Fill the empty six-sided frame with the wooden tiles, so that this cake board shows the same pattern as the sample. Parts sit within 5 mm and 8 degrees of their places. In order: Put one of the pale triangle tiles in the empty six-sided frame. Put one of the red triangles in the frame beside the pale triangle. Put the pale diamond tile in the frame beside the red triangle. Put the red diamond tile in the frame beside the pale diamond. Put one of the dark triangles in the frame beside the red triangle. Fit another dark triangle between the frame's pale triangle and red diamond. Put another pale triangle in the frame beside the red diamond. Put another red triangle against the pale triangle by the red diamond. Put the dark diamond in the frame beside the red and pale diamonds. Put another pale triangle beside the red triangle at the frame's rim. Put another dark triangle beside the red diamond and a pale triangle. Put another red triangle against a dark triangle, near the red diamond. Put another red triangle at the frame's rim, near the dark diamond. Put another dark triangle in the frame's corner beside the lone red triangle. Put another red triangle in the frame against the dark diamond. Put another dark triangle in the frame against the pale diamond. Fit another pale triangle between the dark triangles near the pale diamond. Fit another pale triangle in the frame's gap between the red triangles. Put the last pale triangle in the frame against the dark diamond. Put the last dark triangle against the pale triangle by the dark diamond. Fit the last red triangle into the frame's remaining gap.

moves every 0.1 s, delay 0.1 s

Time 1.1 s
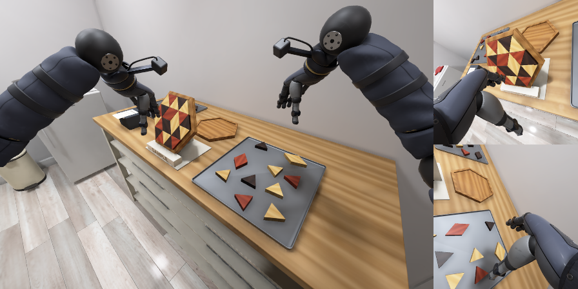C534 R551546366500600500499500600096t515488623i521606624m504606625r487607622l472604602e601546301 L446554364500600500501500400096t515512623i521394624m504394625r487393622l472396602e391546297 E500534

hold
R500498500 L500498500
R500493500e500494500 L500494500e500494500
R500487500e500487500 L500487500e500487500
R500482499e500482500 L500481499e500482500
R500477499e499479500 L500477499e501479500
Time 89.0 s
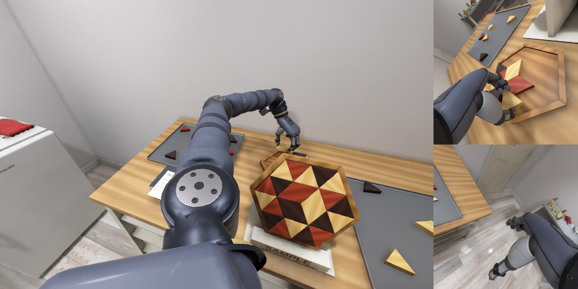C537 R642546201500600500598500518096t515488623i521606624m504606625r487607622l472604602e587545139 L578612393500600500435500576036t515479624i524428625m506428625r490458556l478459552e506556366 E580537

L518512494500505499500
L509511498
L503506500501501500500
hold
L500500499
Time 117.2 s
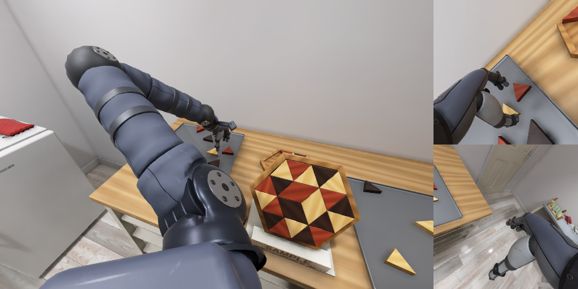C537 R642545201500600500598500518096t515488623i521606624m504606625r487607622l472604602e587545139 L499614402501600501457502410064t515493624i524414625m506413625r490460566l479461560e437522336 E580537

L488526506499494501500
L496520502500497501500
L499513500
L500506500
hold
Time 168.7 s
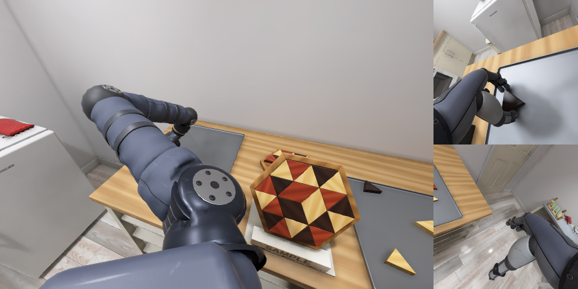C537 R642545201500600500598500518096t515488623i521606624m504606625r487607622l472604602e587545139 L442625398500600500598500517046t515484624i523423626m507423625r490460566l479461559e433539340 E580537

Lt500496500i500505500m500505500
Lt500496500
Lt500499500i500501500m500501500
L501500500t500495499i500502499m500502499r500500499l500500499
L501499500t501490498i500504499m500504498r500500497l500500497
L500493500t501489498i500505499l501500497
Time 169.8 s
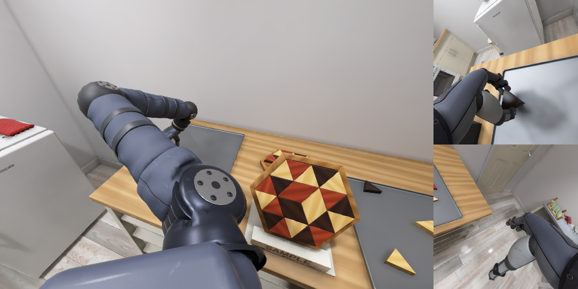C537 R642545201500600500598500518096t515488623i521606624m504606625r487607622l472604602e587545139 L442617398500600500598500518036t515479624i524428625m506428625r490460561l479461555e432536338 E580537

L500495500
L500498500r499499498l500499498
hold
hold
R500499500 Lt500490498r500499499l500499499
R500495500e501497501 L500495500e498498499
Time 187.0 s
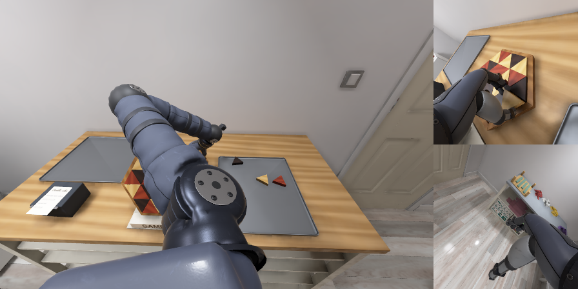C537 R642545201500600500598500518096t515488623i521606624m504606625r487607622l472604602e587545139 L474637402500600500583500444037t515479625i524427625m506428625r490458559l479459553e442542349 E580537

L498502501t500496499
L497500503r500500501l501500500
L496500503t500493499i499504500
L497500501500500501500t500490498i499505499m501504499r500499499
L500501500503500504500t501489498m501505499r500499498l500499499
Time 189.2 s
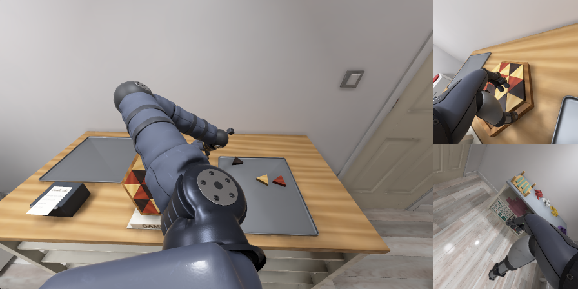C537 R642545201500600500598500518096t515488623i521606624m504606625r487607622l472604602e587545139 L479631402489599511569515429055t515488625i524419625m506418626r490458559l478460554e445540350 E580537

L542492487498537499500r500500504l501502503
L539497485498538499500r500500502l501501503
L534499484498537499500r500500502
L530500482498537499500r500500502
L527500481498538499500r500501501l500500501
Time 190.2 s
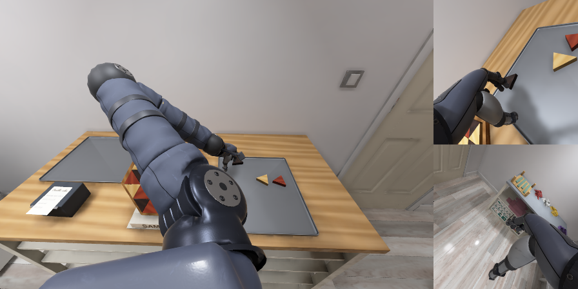C537 R642545201500600500598500518096t515488623i521606624m504606625r487607622l472604602e587545139 L514628382505600507437508423055t515488625i523419625m506418626r490460566l479461560e440527342 E580537

L512500474498537501500
L510501472498537501500
L509500471498537501500
L507500469499537502500
L505501466499537502500
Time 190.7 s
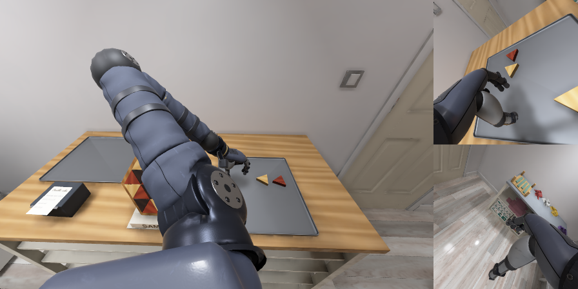C537 R642545201500600500598500518096t515488623i521606624m504606625r487607622l472604602e587545139 L519628366504600502402505481055t515488625i523419625m506418626r490460566l479461560e446521343 E580537

L502503462499537502500
L500505459500537502500
L497511457500537502500
L495517458500535502500
L496523469500529501500
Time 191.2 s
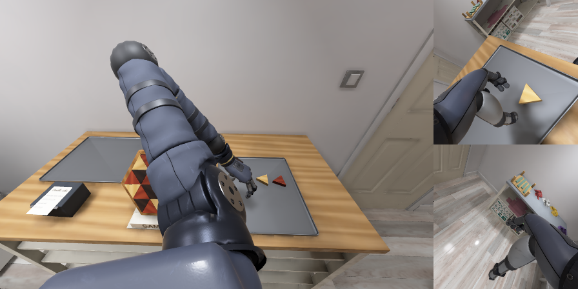C537 R642545201500600500598500518096t515488623i521606624m504606625r487607622l472604602e587545140 L519633344501600500412500548055t515488625i523419625m506418626r490460566l479461560e455520349 E580537

L497526482500522501500
L499522493500512501500
L500514498500504500500
L500506500
hold
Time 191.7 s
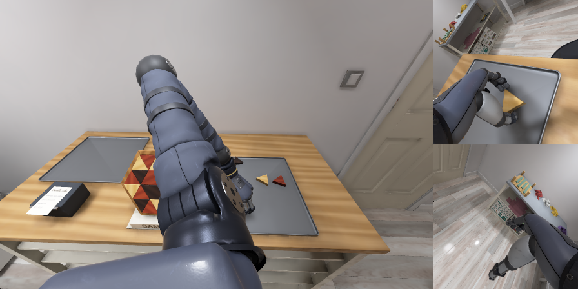C537 R642545201500600500598500518096t515488623i521606624m504606625r487607622l472604602e587545139 L518642339500600500424500565055t515488625i523419625m506418626r490460566l479461560e461527355 E580537

L499500500
hold
Lt500496500i500504500m500505500
L500500500t500490500i500505500
L500501499t500495500i500505500m500506500
Lt500496500i500505500m500506500
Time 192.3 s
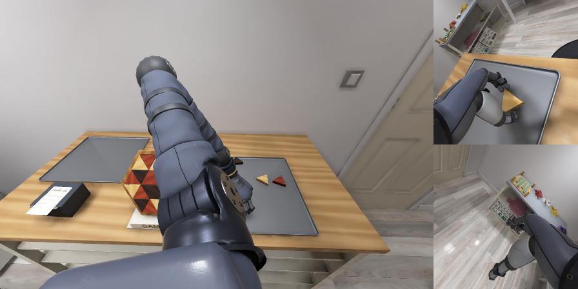C537 R642545201500600500598500518096t515488623i521606624m504606625r487607622l472604602e587545139 L518642339500600500424500565049t515485625i523422625m506421626r490460566l479461560e460527355 E580537

L500500500500501500500i500501500m500501500
Lt500495499i500502500m500502499r500500499l500500499
Lt500490498i500504499m500504498r500500497l500500497
Lt501487498i500506499m500506498l501500497
L500499500t501490498r500500497
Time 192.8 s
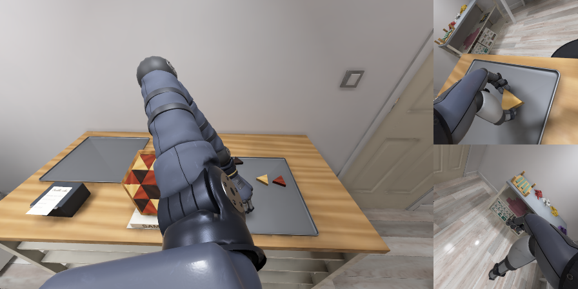C537 R642545201500600500598500518096t515488623i521606624m504606625r487607622l472604602e587545139 L518643339500600500425500566038t515479624i524426625m506426625r490460564l479461558e461527356 E580537

L500491500t501490498i499506499m500506499r500500497l501499498
L500480500500499500500i499507499l500500498
L500465503500496500500r500500497l500500498e487474481
L500454508499493500500r500500497l500500498
L500447518500491500500
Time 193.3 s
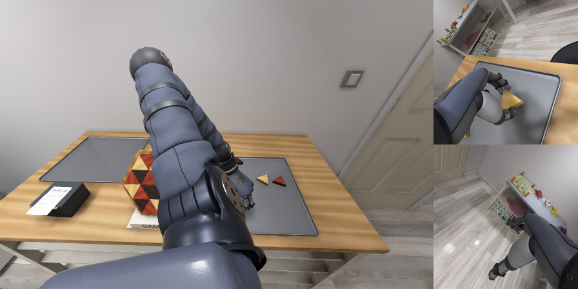C537 R642545201500600500598500518096t515488623i521606624m504606625r487607622l472604602e587545139 L518632340500600500422500563036t515478624i524427625m506427625r491460560l479460555e456517348 E580537

L501447528500490500500i499505499r500499497l500499498
L501452539500490500500
L500458548499490500500
L498466556499489500500r499499499l500499498
L495474560500489500500
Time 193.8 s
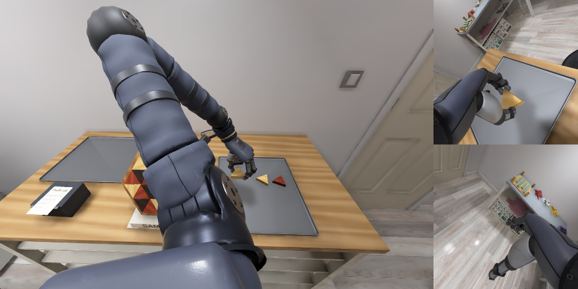C537 R642545201500600500598500518096t515488623i521606624m504606625r487607622l472604602e587545140 L518608357500600500413500549035t515478624i524427625m506427625r491459557l479459552e453506338 E580537

L490482561500489500500e503508510
L486487562500489500500i498505499m501505499r500498499e503512513
L480493561500487500500e504514514
L473497558500486500500e503515514
L465499553501485500500e499515511
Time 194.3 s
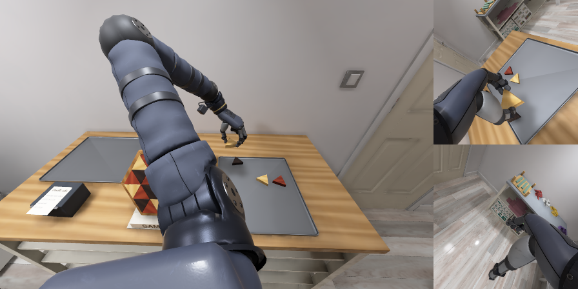C537 R642545201500600500598500518096t515488623i521606624m504606625r487607622l472604602e587545139 L510598392500600499404500527036t515478624i524427625m506427625r490457556l478458551e455511344 E580537

L457500547501485501500e496515508
L449500537501484501500e492513504
L443500529501484500500
L439500519501485500500
L437501510500487501500
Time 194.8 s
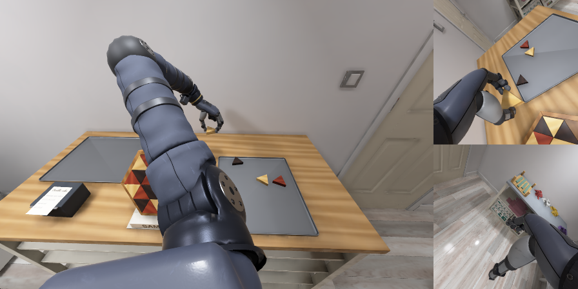C537 R642545201500600500598500518096t515488623i521606624m504606625r487607622l472604602e587545139 L487598412501600500400501501036t515478624i524427625m506427625r490457556l478458551e452517346 E580537

L436504503500488501500
L437509497500489501500
L439516492500489500500
L441522489500490500500
L446530487500490501500
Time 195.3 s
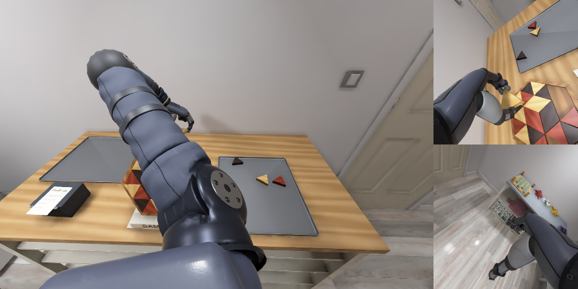C537 R642545201500600500598500518096t515488623i521606624m504606625r487607622l472604602e587545139 L450604412501600500403501477036t515478624i524427625m506427625r490457556l478458551e439525340 E580537

L452538487500490501500
L464543489500491501500
L475544492500493501500
L486540496500494501500
L493533498500495501500
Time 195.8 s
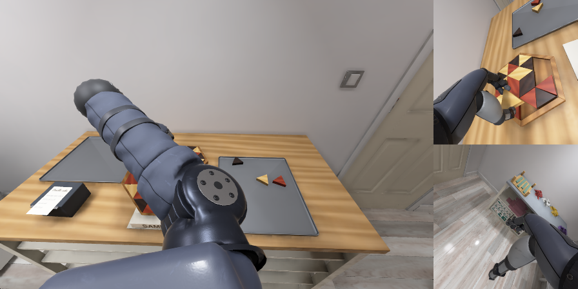C537 R642545201500600500598500518096t515488623i521606624m504606625r487607622l472604602e587545139 L430625406501600500408501461036t515478624i524427625m506427625r490457556l478458551e431540338 E580537

L497524499500496501500
L499515499
L500507499
hold
L500500500
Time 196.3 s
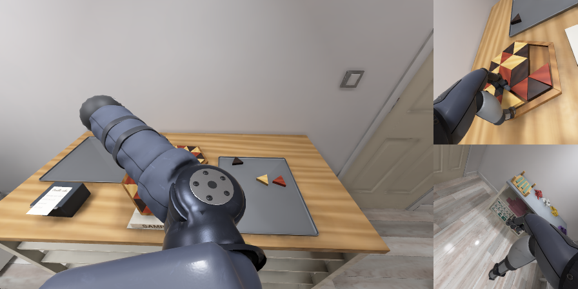C537 R642545201500600500598500518096t515488623i521606624m504606625r487607622l472604602e587545139 L429635406500600500410500457036t515478624i524427625m506427625r490457556l478458551e430545338 E580537

hold
L500500500
L500504500500499500500
L499508499
L499508499
L500505500
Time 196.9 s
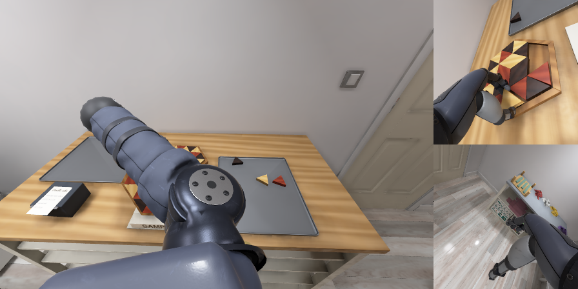C537 R642545201500600500598500518096t515488623i521606624m504606625r487607622l472604602e587545139 L429637406500600500410500456036t515478624i524427625m506427625r490457556l478458551e430546338 E580537

L502502501
L504500501
L505500500
L503500500501500499500
L500501499502500496500
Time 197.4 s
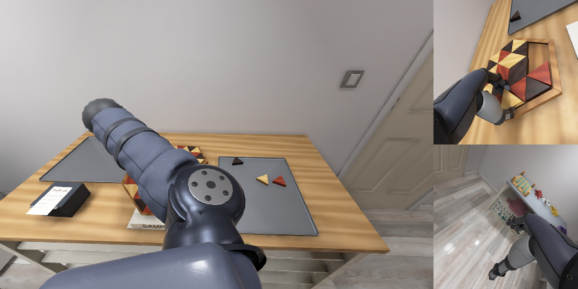C537 R642545201500600500598500518096t515488623i521606624m504606625r487607622l472604602e587545139 L430638406500600500410500456036t515478624i524427625m506427625r490457556l478458551e430547338 E580537

L497502498504500492500
L496503498505500490500
L497503499505500491500
L499502499503500494500
hold
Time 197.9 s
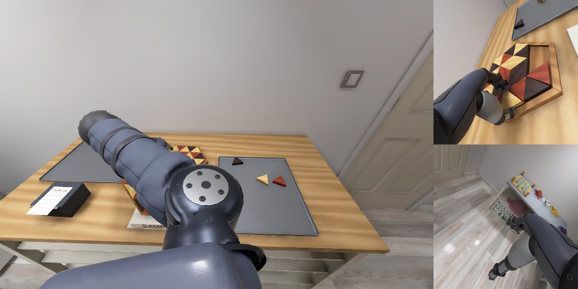C537 R643545201500600500598500518096t515488623i521606624m504606625r487607622l472604602e588545139 L430639406514599507411516457036t515478624i524427625m506427625r490457556l478458551e427555335 E580537

hold
hold
L500500501t500493499i499504499m501504499
L501500501t500498500i500501500m500501500
L501499500t500501500i500499500m500499500
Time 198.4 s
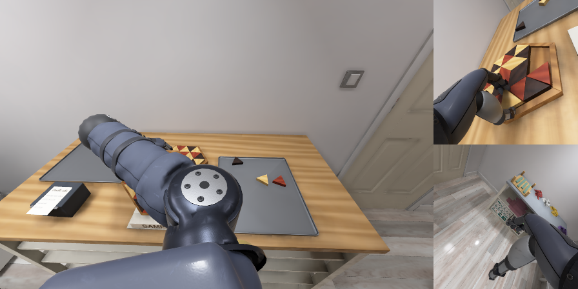C537 R642545201500600500598500518096t515488623i521606624m504606625r487607622l472604602e587545139 L430639406515599507411517457036t515478624i524427625m506427625r490457556l478458551e427555335 E580537

L501497500t500502500i500498500m500498500
L501490500500501500500t500503500i500496500m500496500
L505483500500503501500t500504500i500496500m500495500
L519478502501506501500t500508500i499492500m500492500r500502504l500501503
L535478503501510501500t500506500i499495500m500495500
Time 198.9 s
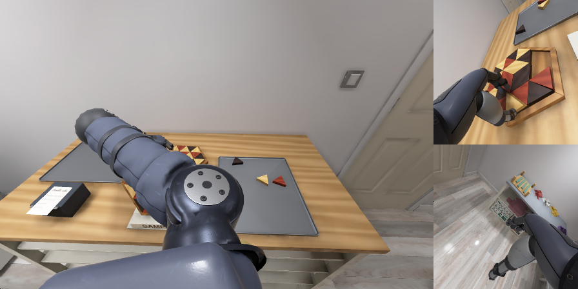C537 R642545201500600500598500518096t515488623i521606624m504606625r487607622l472604602e588545139 L433633406514599507409516461048t515484624i524422625m506421625r490457556l478459551e427548335 E580537

L550485503501514502500r500502507l501502506
L559493503502517503500r500500504l500501503
L563498500503520502500t500501500r500500502
L563499497503521502500r500500502l500500502e516492515
L563499495503522502500
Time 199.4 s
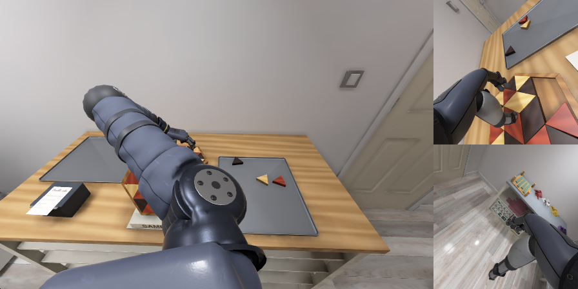C537 R642545201500600500598500518096t515488623i521606624m504606625r487607622l472604602e587545139 L464628407512599507401512493055t515488624i523418625m506418625r490459563l478461556e435538342 E580537

L563499493504524502500r500500502
L562500490504525501500r500500502l501500502
L562500487504525501500m501500500
L561500484505525501500
L559500481505525500500r500501501e519503514
